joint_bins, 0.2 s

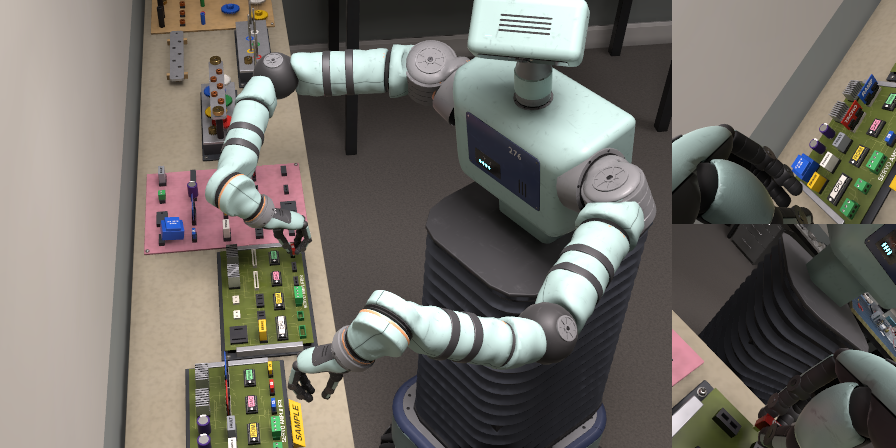R joints 80 63 -76 89 -89 111 33, 438 -219 857, -8 3 -100, -87 49 8, 0, tips 13 32 104, 21 44 106, 6 46 105. L joints 81 41 -23 60 101 -102 11, 681 200 1024, 0 0 -100, -71 70 0, 10, tips 13 -28 105, 18 -51 105, 4 -51 106. Torso joints 194. Base. Camera 1195 931 2160, -44 -59 -67, -80 60 0

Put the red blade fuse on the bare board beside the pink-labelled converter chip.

129 119 128 119 129 128 129 0 129 129 128 128 128 128 128 128 128 128 128 128 128 128 128 128 32 128 128 128 128 128 128 128 128 128 128 128 128 128
